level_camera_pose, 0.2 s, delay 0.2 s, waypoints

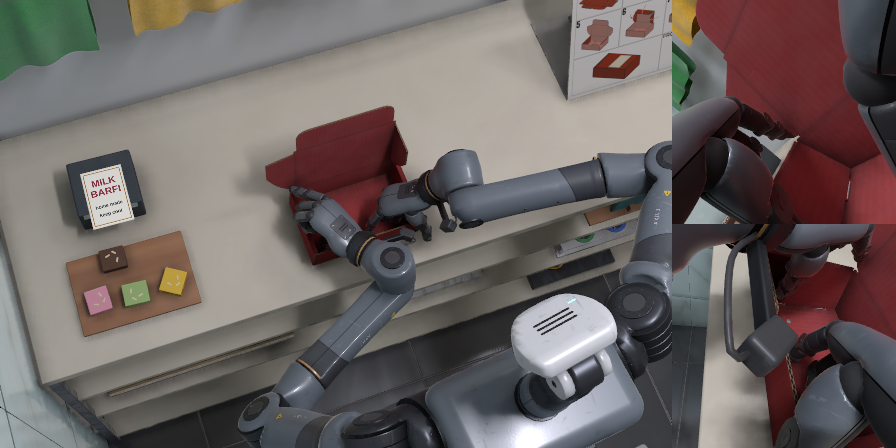R 231 1757 635, 9 97 -23, -97 14 20, 68, tips 17 -11 121, 29 102 124, 6 44 75, -13 40 67. L 55 1720 645, -54 80 26, 55 57 -61, 75, tips 17 18 118, 29 -104 124, 6 -44 75, -13 -40 66. Base. Camera 1779, 6 94 34, 100 -6 0
R558939409509597477403514520068t500500500i500500500m500500500r500500500 L514930411446580526555557439075t500500500i500500500m500500500r500500500 B500500500

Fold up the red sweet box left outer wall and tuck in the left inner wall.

R561945408519595474405524519054t501501501i499488502m500500499 L510932411445579526554558438076t499500500i500498499r500501500
